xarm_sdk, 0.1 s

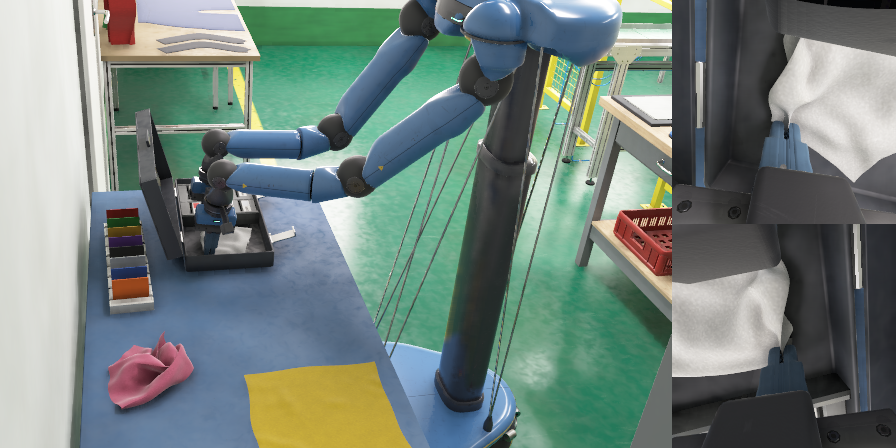R 638 -124 36, 14 11 -98, 99 0 14, 2. L 637 -11 27, 14 -10 -98, -99 0 -14, 3. Base. Camera 792 1691 1102, -23 -83 -50, -97 23 8
right.set_servo_cartesian([637.8, -123.8, 35.8, 171.7, -6.4, 91.1])
right.set_gripper_position(17)
left.set_servo_cartesian([636.8, -11.2, 27.0, -171.9, -5.8, -91.0])
left.set_gripper_position(26)
base.move(0.0, 0.0, 0.0)

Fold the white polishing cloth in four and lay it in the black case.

right.set_servo_cartesian([638.1, -123.6, 35.6, 171.8, -5.9, 91.1])
right.set_gripper_position(288)
left.set_servo_cartesian([636.9, -11.2, 26.6, -172.0, -5.8, -91.0])
left.set_gripper_position(289)
